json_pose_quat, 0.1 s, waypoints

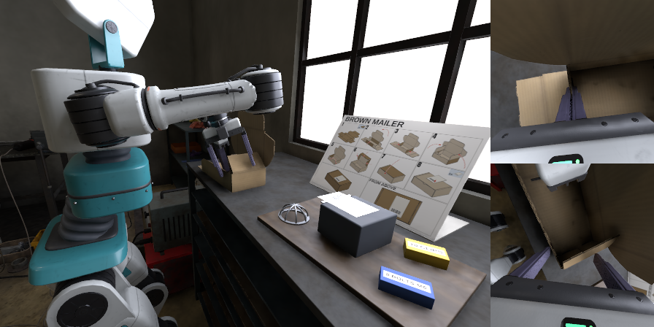R 426 -42 82, 32 -12 -94, 85 -41 34, 110. L 472 150 18, 31 1 -95, 4 -100 0, 2. Base. Camera 68 -731 324, 48 83 -28, 87 -49 1
{"right": {"position": [0.426, -0.042, 0.082], "rotation": [0.139, 0.832, 0.527, 0.103], "gripper": 0.110}, "left": {"position": [0.472, 0.150, 0.018], "rotation": [0.003, -0.988, -0.021, -0.155], "gripper": 0.002}, "base": [0.000, 0.000, 0.000]}

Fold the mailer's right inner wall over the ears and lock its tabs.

{"right": {"position": [0.431, -0.041, 0.079], "rotation": [0.138, 0.832, 0.527, 0.104]}, "left": {"position": [0.472, 0.150, 0.000], "rotation": [0.003, -0.989, -0.018, -0.148], "gripper": 0.000}}
